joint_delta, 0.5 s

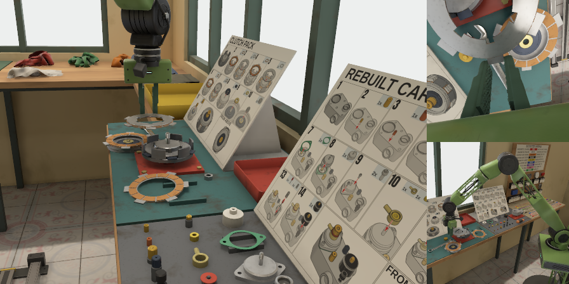R joints -14 40 97 0 43 -33, 866 196 887, 0 -1 -100, -73 68 0, 19. Torso joints 558. Base. Camera 185 -480 1154, 77 54 -33, 58 -81 4

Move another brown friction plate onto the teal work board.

R455533448499521590481 B500500500
